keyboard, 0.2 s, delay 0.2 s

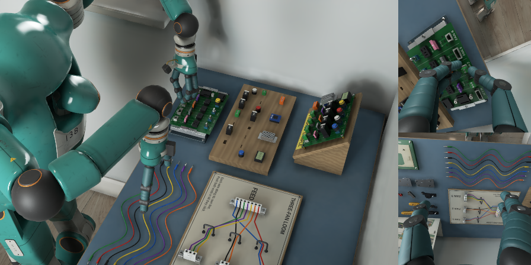R -49 1096 1016, 0 100 0, 24 0 97, 126, tips 0 -75 146, 12 74 147, -12 74 147. L 14 1300 1568, 0 98 -19, -64 14 75, 11, tips 0 15 145, 12 -13 147, -12 -14 146. Base. Camera 1357, 3 68 73, 100 -5 0

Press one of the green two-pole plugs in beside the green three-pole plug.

L> d3 i4 l1 x11 thumb 0 -2 0 index 0 3 0 middle 0 3 0
